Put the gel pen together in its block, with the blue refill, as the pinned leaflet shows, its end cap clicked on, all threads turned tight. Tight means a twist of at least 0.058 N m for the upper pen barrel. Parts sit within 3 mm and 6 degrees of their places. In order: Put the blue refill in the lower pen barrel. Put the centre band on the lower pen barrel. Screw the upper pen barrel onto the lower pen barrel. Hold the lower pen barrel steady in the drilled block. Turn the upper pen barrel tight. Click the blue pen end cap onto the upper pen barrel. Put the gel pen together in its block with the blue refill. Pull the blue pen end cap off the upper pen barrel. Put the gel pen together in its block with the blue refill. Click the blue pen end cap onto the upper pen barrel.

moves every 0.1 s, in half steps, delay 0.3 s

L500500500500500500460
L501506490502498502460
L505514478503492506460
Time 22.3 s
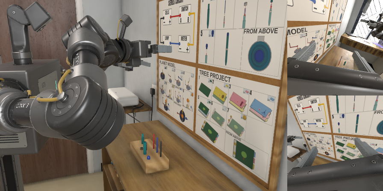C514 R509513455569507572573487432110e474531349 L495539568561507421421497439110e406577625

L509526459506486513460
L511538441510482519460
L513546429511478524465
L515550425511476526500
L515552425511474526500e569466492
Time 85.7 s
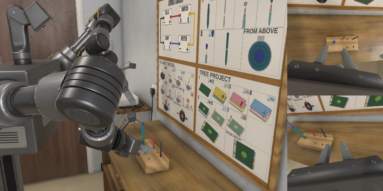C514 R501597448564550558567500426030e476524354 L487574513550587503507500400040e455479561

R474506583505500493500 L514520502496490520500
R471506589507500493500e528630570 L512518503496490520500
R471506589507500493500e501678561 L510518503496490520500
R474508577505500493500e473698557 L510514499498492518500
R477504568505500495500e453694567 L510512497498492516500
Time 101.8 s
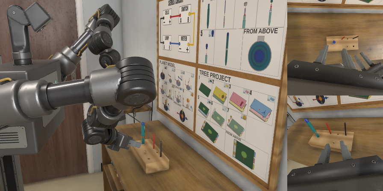C514 R490606477564550558567500426030e493528400 L488573513546589503507500400040e454480563

hold
hold
hold
hold
hold
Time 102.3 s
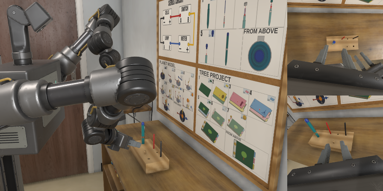C514 R490606477564550558567500426030e493528400 L488573513546589503507500400040e454480563

done
